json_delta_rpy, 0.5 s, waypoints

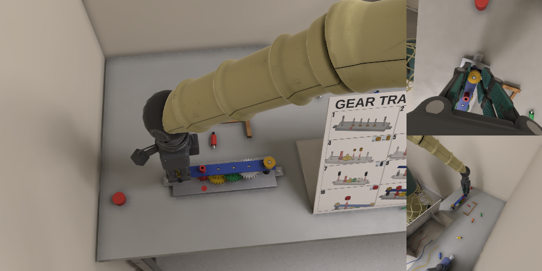R 707 196 77, -1 1 -100, 98 -22 -1, 25. Camera 392 237 829, 44 -14 -89, -34 -94 -2

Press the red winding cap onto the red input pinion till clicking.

{"arm": {"position": {"x": -0.2, "y": 2.1, "z": 12.7}, "rotation": {"roll": 0.0, "pitch": 0.0, "yaw": 0.4}, "grip": 0.31}}
